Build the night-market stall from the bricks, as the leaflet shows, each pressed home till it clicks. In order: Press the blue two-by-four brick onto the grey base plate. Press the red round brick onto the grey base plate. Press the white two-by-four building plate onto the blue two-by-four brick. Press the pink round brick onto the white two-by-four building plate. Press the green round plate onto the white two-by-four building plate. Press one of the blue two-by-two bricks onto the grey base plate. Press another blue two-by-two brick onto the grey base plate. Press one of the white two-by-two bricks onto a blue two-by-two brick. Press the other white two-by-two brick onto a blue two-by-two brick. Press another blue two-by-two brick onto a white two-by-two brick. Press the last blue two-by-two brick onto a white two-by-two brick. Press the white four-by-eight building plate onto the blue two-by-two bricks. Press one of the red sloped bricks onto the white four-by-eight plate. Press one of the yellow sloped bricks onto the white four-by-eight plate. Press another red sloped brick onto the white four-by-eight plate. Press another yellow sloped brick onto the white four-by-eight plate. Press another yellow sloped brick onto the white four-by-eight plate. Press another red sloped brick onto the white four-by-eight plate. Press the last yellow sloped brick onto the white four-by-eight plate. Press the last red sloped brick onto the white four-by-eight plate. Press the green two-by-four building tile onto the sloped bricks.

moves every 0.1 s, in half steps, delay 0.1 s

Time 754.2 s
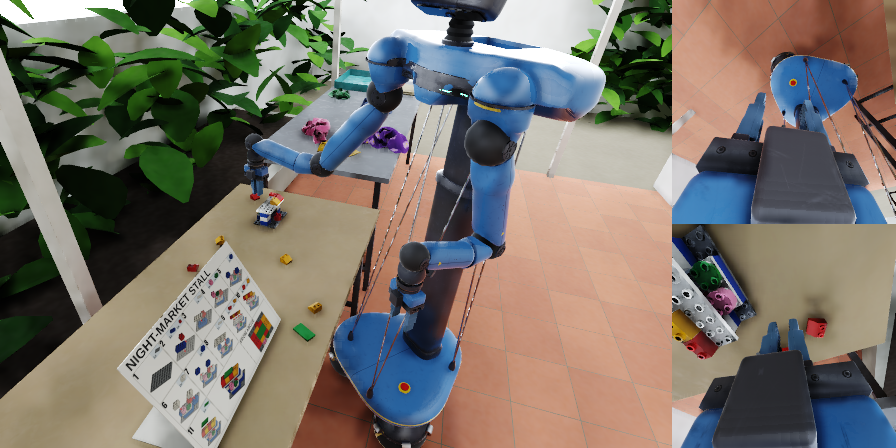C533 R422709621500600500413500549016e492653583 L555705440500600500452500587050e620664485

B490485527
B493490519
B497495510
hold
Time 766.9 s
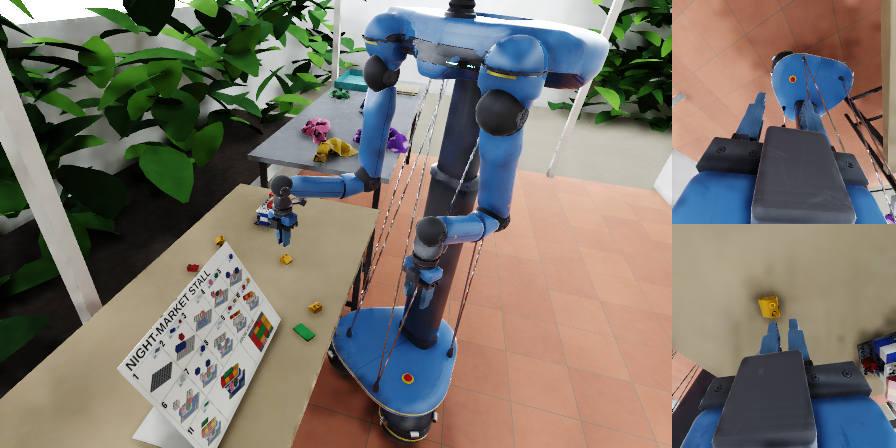C533 R462709529500600501418500557016e534655563 L564690447500600500442500582050e624649497

R504518491
R502510499
hold
hold
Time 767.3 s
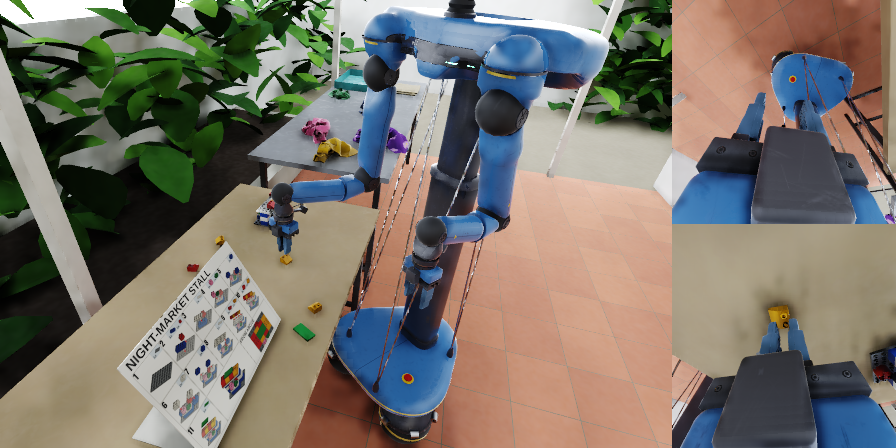C533 R463713526500600500418500558016e533655562 L564690447500600500442500582050e624649497

hold
R498510501
R498522501
R500522500498500501500
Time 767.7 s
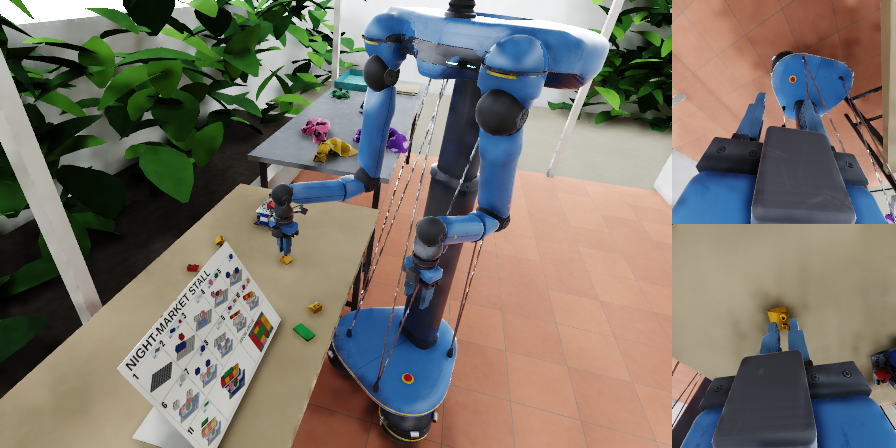C533 R462714526500600500418500558016e533655562 L564690447500600500442500582050e624649497

R499516498
R500512500
R500510500
R500506500
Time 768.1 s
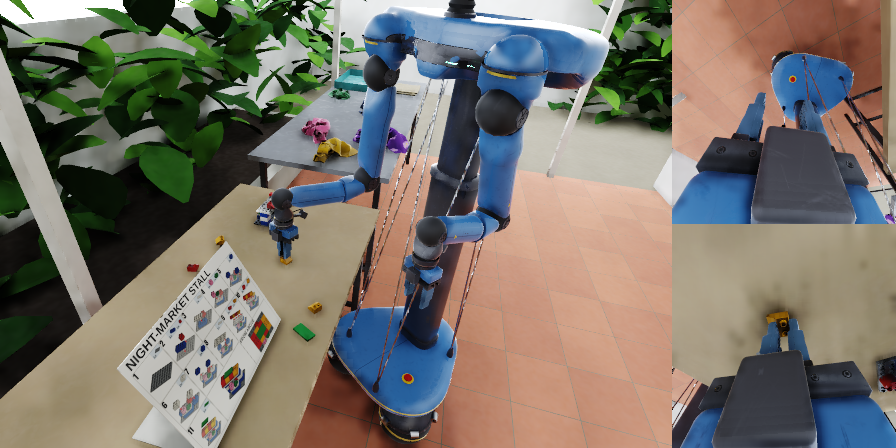C533 R462718526500600499418501558016e533655562 L564690447500600500442500582050e624649497

hold
hold
R500500500500500500484
hold
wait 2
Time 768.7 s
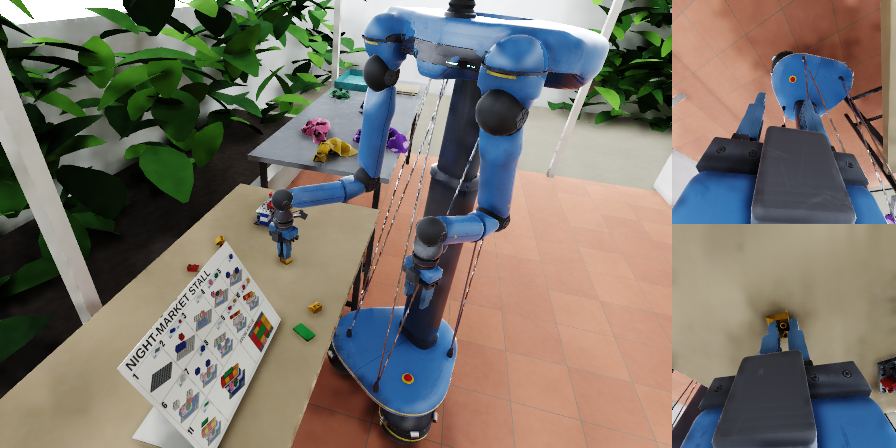C533 R462719526500600499418500558014e533655562 L564690447500600500442500582050e624649497

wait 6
R502500501
hold
hold
hold
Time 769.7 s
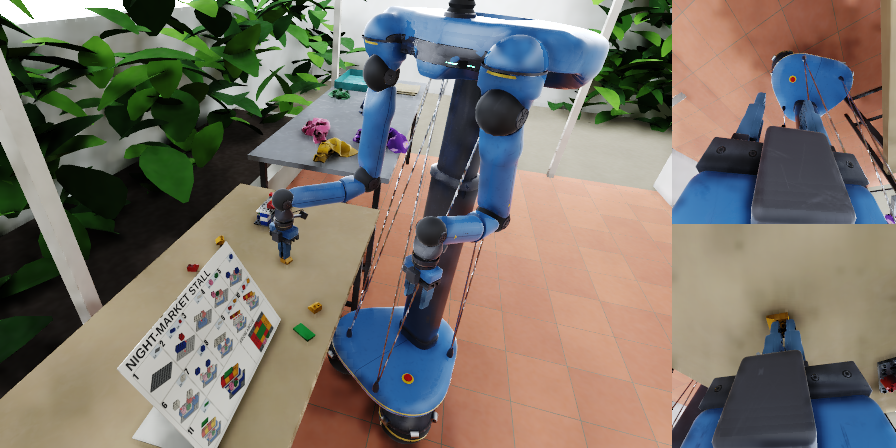C533 R462719526500600499418500558009e534655563 L564690447500600500442500582050e624649497

R499486504
R495470512500498500500
R484458535501492502500
R474454560500488500500
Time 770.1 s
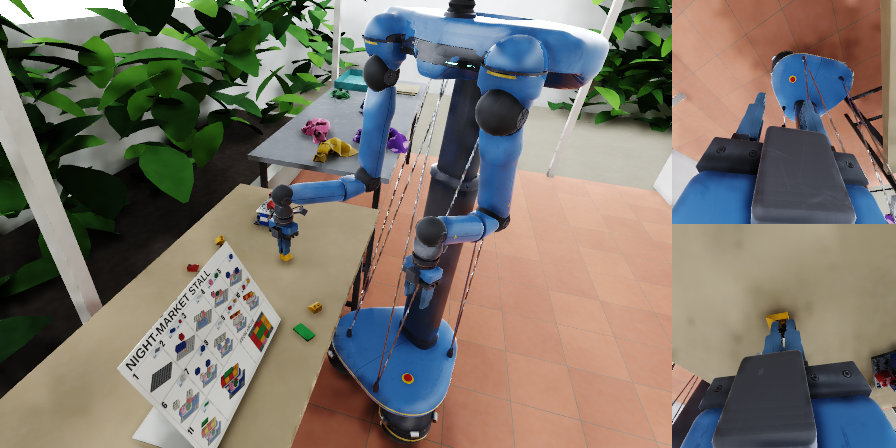C533 R462715528500600499417500556009e534655563 L564690447500600500442500582050e624649497

R468456576500488500500
R463460582502488499500
R464464584502488499500
R464464584502486501500
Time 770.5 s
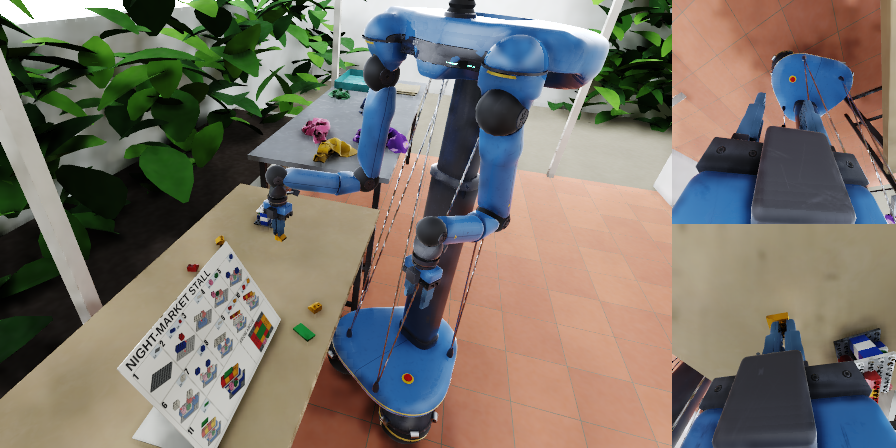C533 R454705545500600499412501548009e532655563 L564690447500600500442500582050e624649497

R464464586502486501500
R464464586502488499500
R464464584502488499500
R465466581502488499500
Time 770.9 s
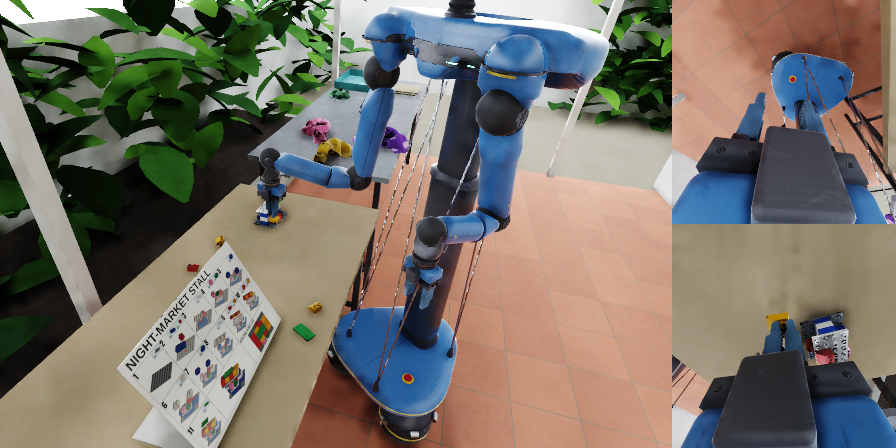C533 R447698561500600499409500541009e526655564 L564690447500600500442500582050e624649497

R469474572500488500500
R474482560500490500500
R479492547502494501500
R484500535502496501500
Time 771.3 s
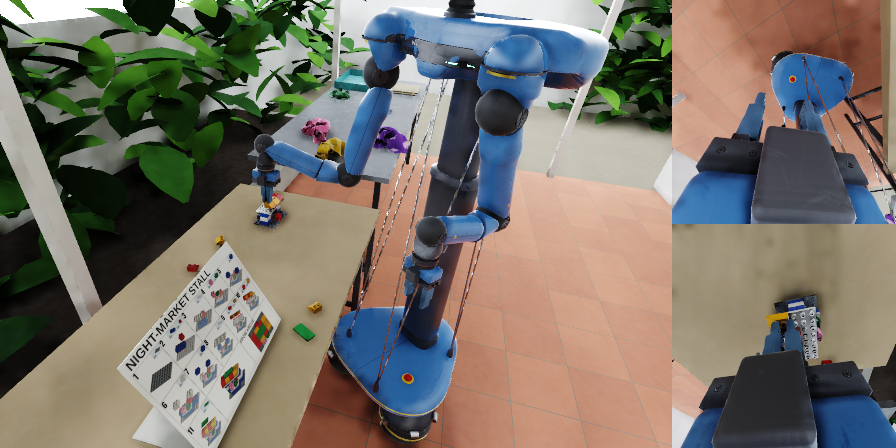C533 R440692579500600499405500532009e517653567 L564690447500600500442500582050e624649497

R493508520
R496510507500498500500
R499506502
hold
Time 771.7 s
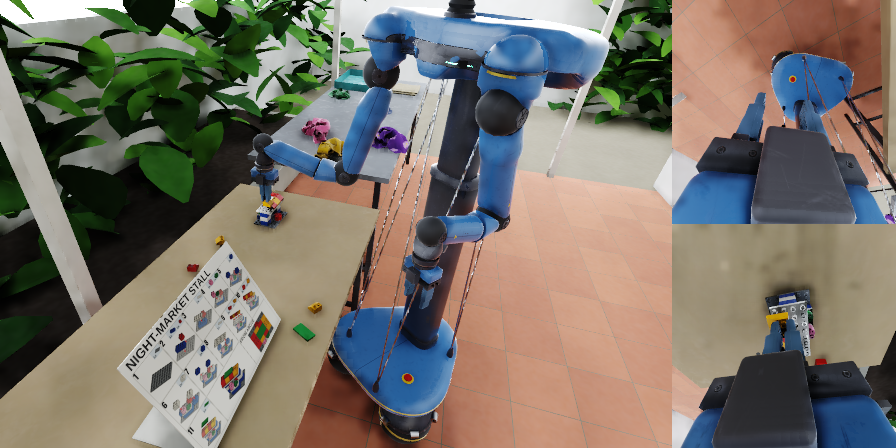C533 R438694582500600499405500530009e515653568 L564690447500600500442500582050e624649497

hold
R500510500
R500520500
R500522500
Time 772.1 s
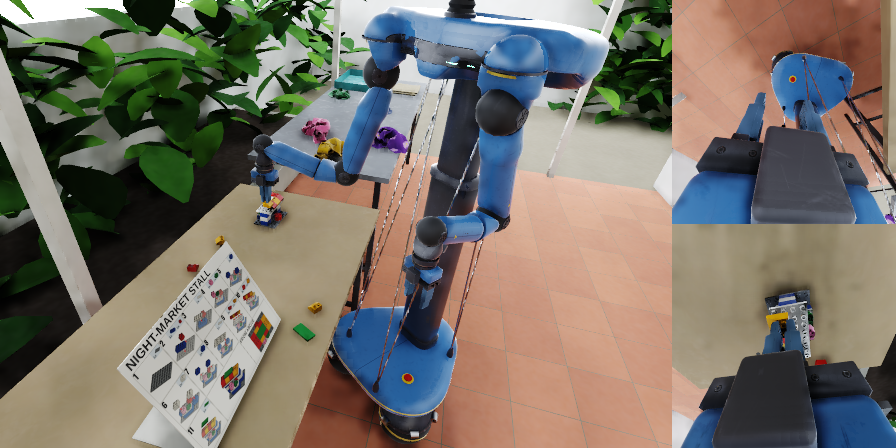C533 R438695582500600499405500530009e515653568 L564690447500600500442500582050e624649497

R500520500
R501514502
R503508503
R503506503
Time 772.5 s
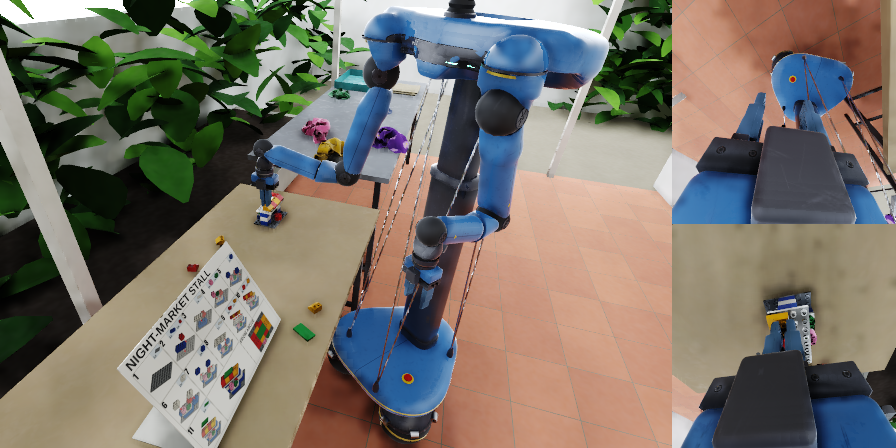C533 R438699583500600499405500530009e516653568 L564690447500600500442500582050e624649497

R501508502
R500516500501500502500
R500520500503500503500
R502520499
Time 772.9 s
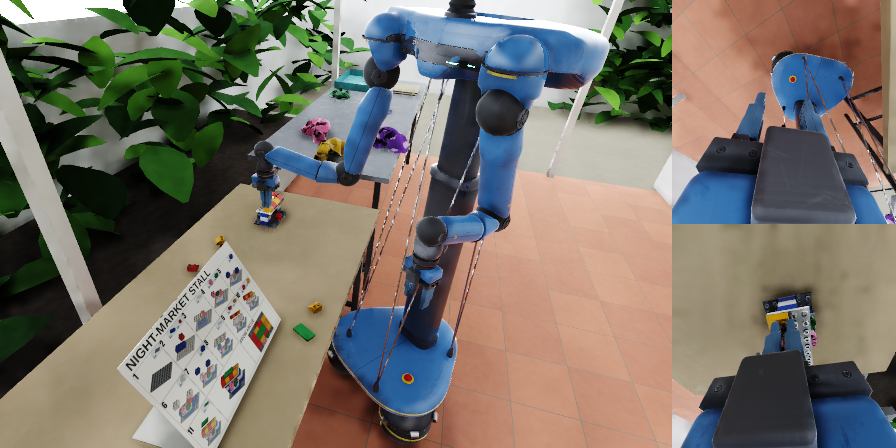C533 R438701583499600499405499530009e516653568 L564690447500600500442500582050e624649497

hold
R500516500
hold
R500514500
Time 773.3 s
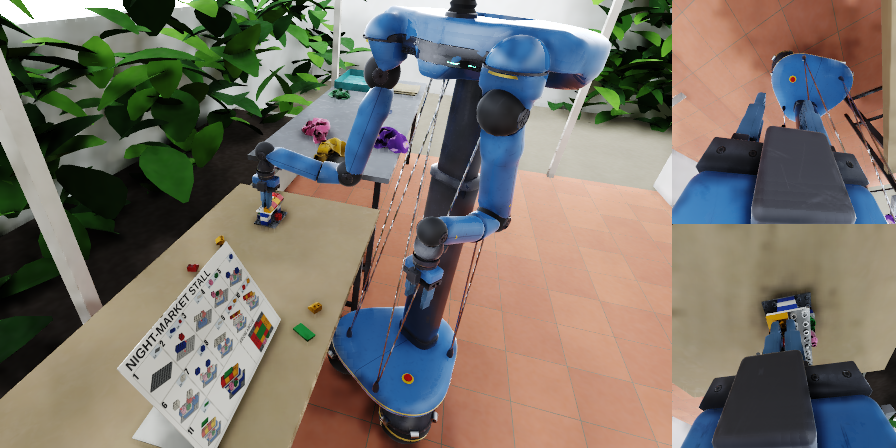C533 R438701583498600501405498530009e517653568 L564691447500600500442500582050e624649497

R500508500499500496500 L498498501
R500502500498500494510
R500500500499500496507
hold
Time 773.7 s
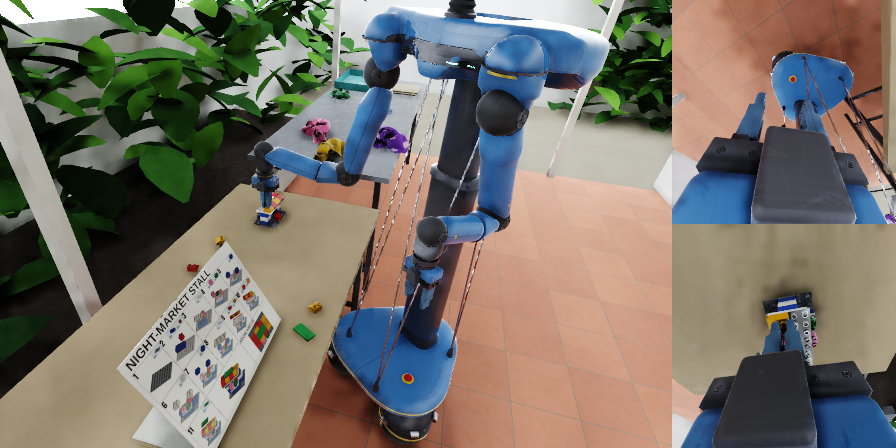C533 R438701583500600500405500530009e516653568 L564690447500600500442500582050e624649497

R502500499
R501496498500502500500
R504484493500506500500
R509472479500514500532
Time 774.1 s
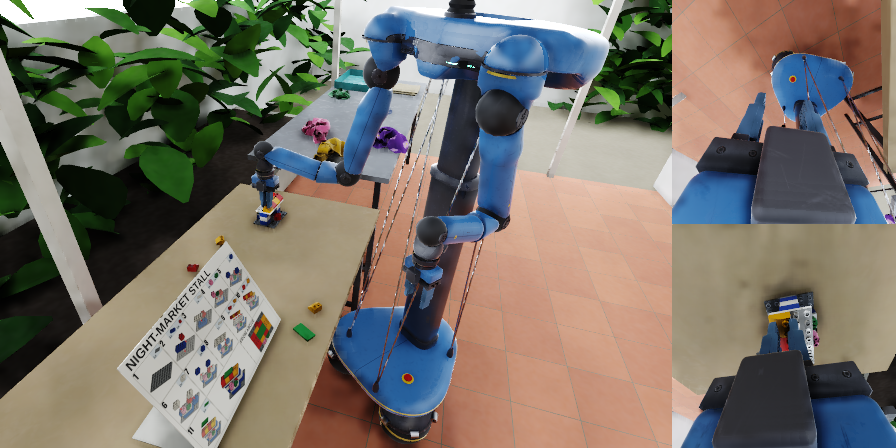C533 R438701583500600500405500531016e516653568 L564690447500600500442500582050e624649497

R523478446500528500500
R539490413500544500500
R547502397498552501500
R550508392498554501500
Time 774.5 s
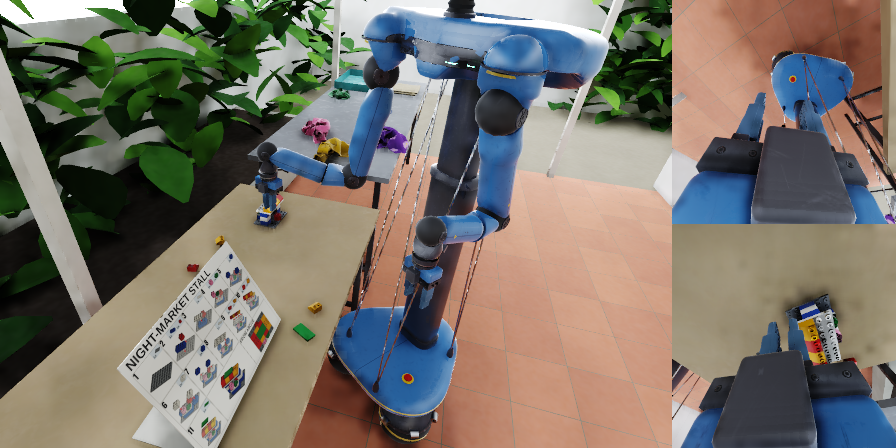C533 R445697569500600500416500554021e522654565 L564690447500600500442500582050e624649497

R550512390500556500500
R548514390498556499500
R548514390498556499500
R548512390498556501500
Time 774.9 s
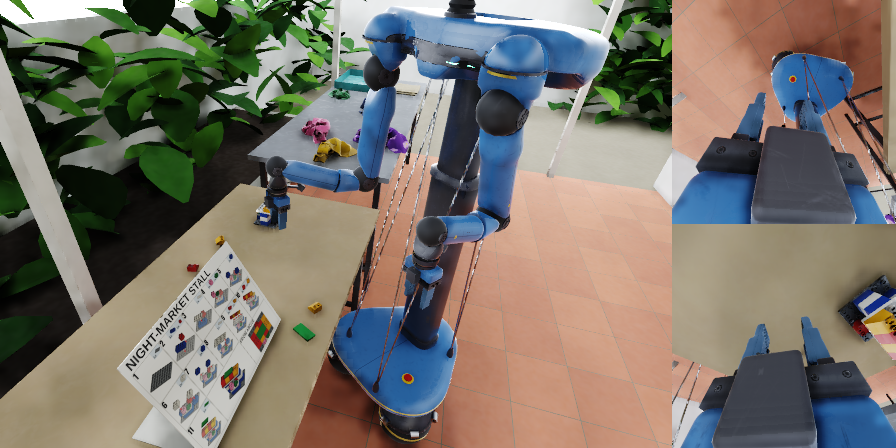C533 R456700545500600500446499584048e532655563 L564690447500600500442500582050e624649497

R550512390498554501500
R550512390498554499500
R550512390498556499500
R548512390498556501500
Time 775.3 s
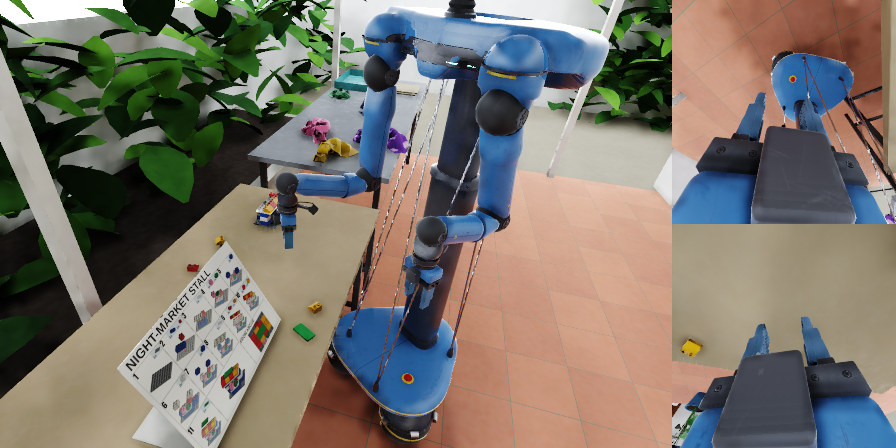C533 R466702524500600501480499598048e535655563 L564690447500600500442500582050e624649497

R548512390498556501500
R547512388498556499500
R549510388498556499500
R550510390498554499500
